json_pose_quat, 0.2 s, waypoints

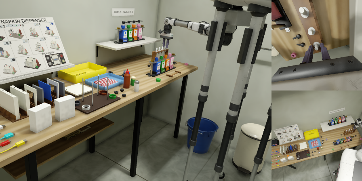R 912 58 146, -1 1 -100, 87 49 0, 26. Base. Camera -1062 1085 581, 86 -34 -38, -33 -94 8
{"arm": {"position": [0.912, 0.058, 0.146], "rotation": [0.006, -0.505, -0.863, -0.003], "gripper": 0.026}, "base": [0.000, 0.000, 0.000]}

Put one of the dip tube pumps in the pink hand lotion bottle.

{"arm": {"position": [0.912, 0.058, 0.142]}}
